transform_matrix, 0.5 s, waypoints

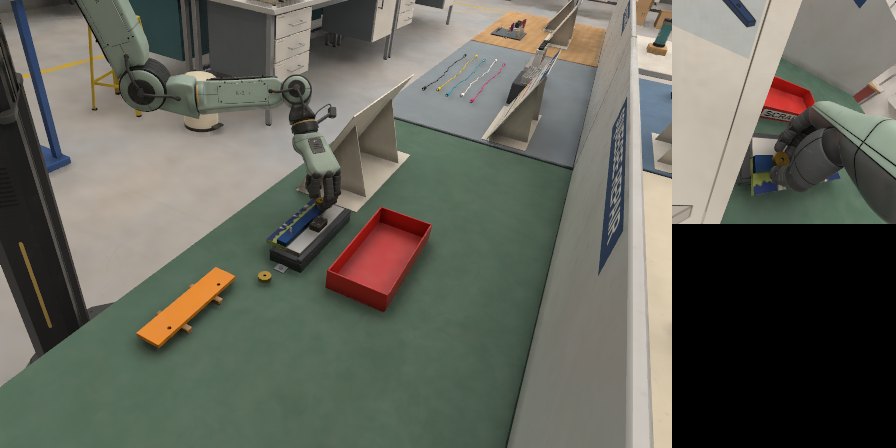R 555 -265 74, 0 0 -100, 10 -100 0, 22, tips 20 35 149, 31 76 150, 9 77 150, -13 48 80. Base. Camera 118 -1179 712, 38 72 -57, 91 -41 10
matrix: 0.995 0.099 0.002 0.555 0.099 -0.995 -0.003 -0.265 0.002 0.003 -1.000 0.074; gripper: 0.022; thumb: 0.020 0.035 0.149; index: 0.031 0.076 0.150; middle: 0.009 0.077 0.150; ring: -0.013 0.048 0.080
base: 0.000 0.000 0.000

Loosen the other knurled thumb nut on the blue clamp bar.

matrix: 0.944 0.330 0.001 0.554 0.330 -0.944 -0.002 -0.266 0.000 0.002 -1.000 0.074; gripper: 0.005; thumb: 0.020 0.045 0.146; index: 0.030 0.072 0.148; middle: 0.008 0.073 0.149; ring: -0.013 0.048 0.076
